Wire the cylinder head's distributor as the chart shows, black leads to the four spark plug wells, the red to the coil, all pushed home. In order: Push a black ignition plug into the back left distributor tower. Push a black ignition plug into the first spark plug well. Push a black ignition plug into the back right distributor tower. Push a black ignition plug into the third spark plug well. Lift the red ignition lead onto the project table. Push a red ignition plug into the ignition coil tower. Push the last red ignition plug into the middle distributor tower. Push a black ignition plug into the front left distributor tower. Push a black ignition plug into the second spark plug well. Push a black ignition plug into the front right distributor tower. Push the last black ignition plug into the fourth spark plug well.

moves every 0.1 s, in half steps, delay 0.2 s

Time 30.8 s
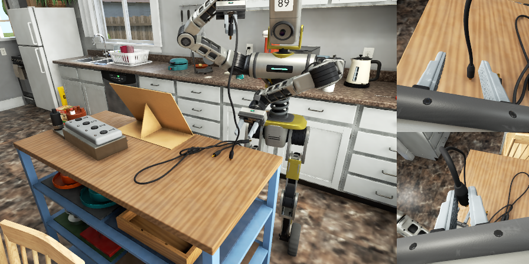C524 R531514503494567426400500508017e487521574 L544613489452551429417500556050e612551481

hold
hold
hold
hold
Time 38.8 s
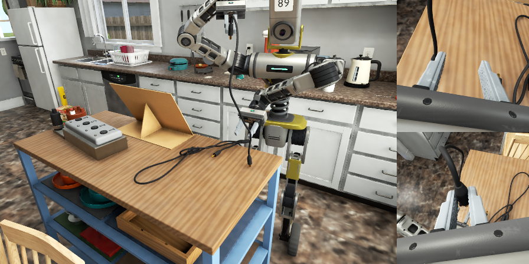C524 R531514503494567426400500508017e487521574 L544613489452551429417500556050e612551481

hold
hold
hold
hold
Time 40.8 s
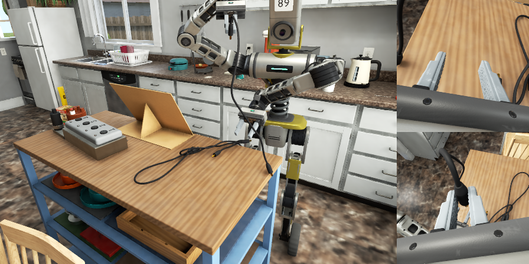C524 R531514503494567426400500508017e487521574 L544613489452551429417500556050e612551481

hold
hold
hold
L513502493501506494500
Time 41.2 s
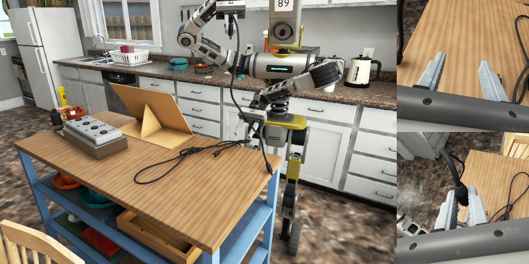C524 R531514503494567426400500508017e487521574 L544613489452551429417500556050e612551481

L529506483503512488500
R500500500 L549508468506518477500
L569510458511526467500e592450472
L582514453513530461500e612440474
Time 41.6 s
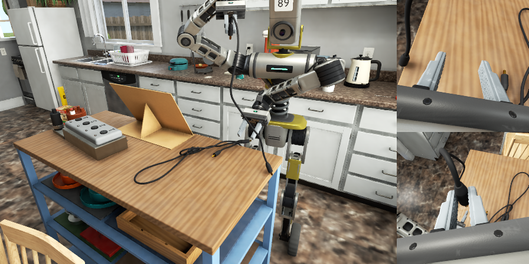C524 R531514503494567426400500508017e487521574 L548614487451555432421504561050e616549479

L588514450512532459500e615442486
L588514450514534459500
L588512450514534459500e610468500
L582512453512532459500e599490501
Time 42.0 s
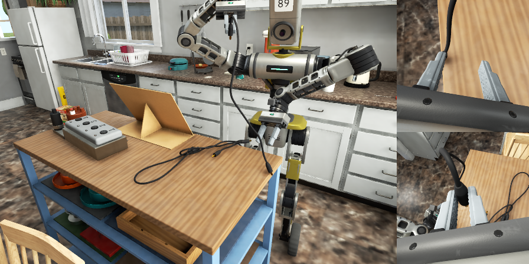C524 R531514503494567426400500508017e487522574 L565617476456574449440518578050e638538474

L570514456513532461500e575502503
L539516468513530463500e528508500
L504518482511528467500e478500498
L471522495509526467500e433500496
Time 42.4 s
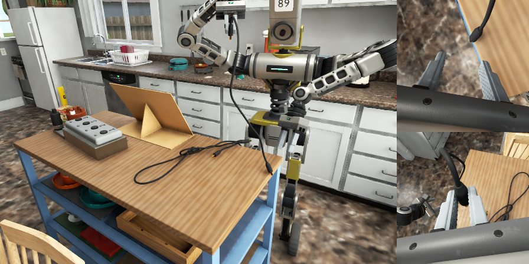C524 R531514503494567426400500508017e487521574 L582620467470589466466523591050e659534474

L452524500507524469500e411504498
L446526503508522473500
L452530500508518477500
L462538497505512486500
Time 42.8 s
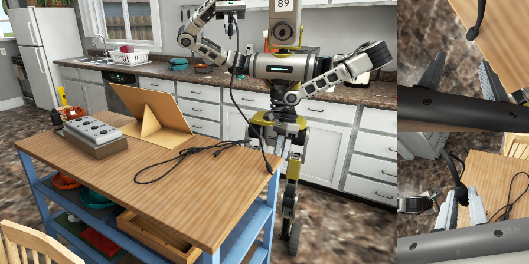C524 R531514503494567426400500508017e487521574 L574625465487597478491521597050e643536474

L471544495501508492500
L483544493
L489538493
L493524495
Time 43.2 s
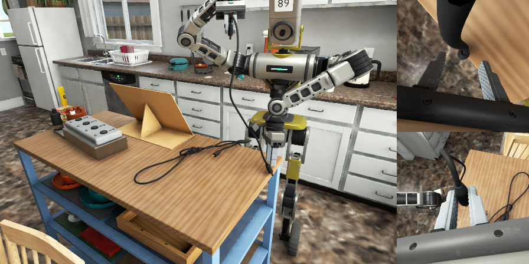C524 R531514503494567426400500508017e487521574 L567633464494598481499519598050e634541474

L498512496500500500460
L500506498500500500460
L502504500500500500467
hold
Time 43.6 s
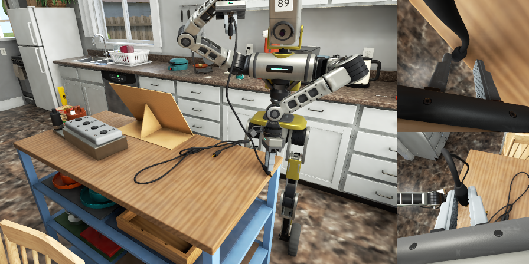C524 R531514503494567426400500508017e487521574 L566637463494598481499519598020e631545473

L500498502
R497508494 L500488502500498502500
R495520486498502500500 L502472500500494504500
R492538477496504500500 L506450497501488508500
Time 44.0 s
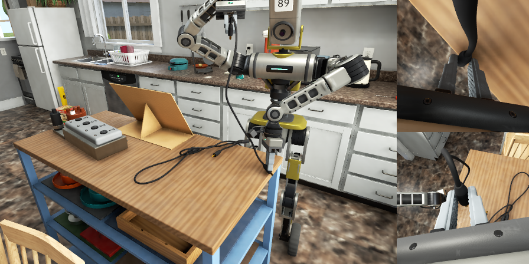C524 R531514503494567426400500508017e487521574 L566637463494598481499519598017e631546473

R489554467496506500500 L508430497499484512500
R486568457496506500500 L510410497499480514500
R481576449494506501500e484534497 L512398497499478514500e549440512
R479582448494506501500 L512392497499478516500e550440516
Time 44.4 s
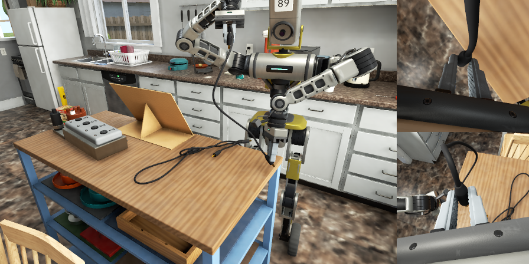C524 R529523497492566425401500511017e485525573 L568625463489597479488519597017e637540473

R482580451494506501500 L512394497497476516500
R484572455496506500500 L516398495497474516500
R486562461496506500500 L522404494498474518500
R492544473 L526410494498474520500
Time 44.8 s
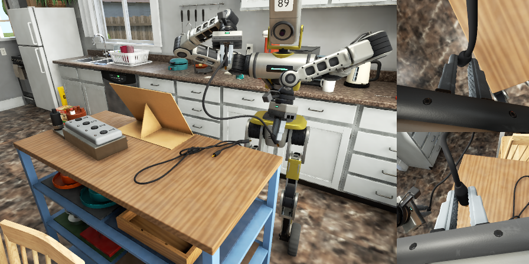C524 R525540486488563423401500516017e482533572 L570602462481595475469518593017e648528476

R495528484498502500500 L530416493498472520500
R497514492 L534420493498470520500e559472527
L535422491498470520500e557474529
L535422491498470520500
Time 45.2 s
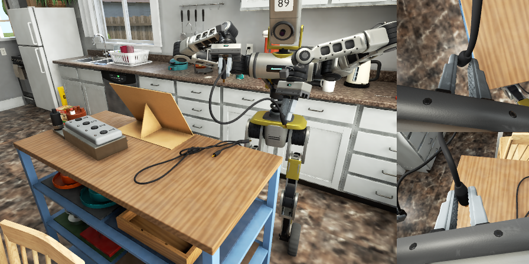C524 R523549480486562422402501518017e481538570 L577581461472590468446512583017e664519482

L533424491498470520500
L532432493498474518500
L528442494499478516500
L520458494499484512500
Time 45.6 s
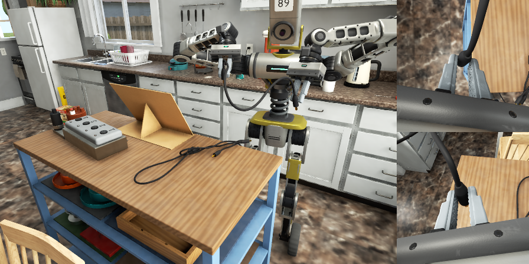C524 R523549480486562422402501518017e481538569 L584567459467586461430505571017e672516487

L512472495499490508500
L504486498
L502496500500498500500
hold
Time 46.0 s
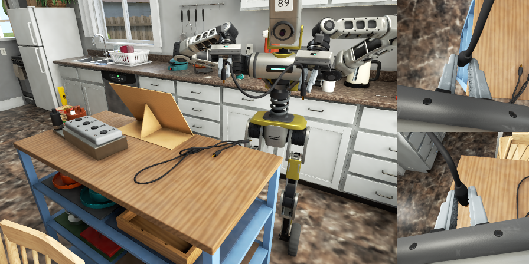C524 R523549480486562422402500518017e481538569 L587558458464583456422500563017e679516490

hold
hold
hold
B499500501
